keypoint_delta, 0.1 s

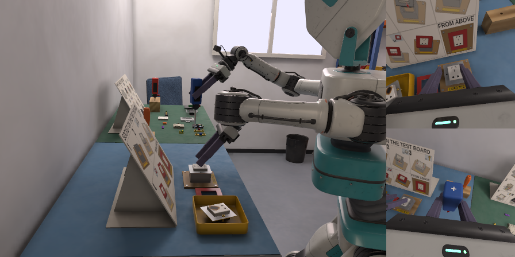R 14 235 1365, -71 68 -19, -26 0 97, 42. L 43 419 1088, -62 79 -3, -2 2 100, 58. Base. Camera 507, 1 27 96, 100 -4 0

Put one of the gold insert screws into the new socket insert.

R500499499498500510503500491 L498493472523512507504506509 B500500500
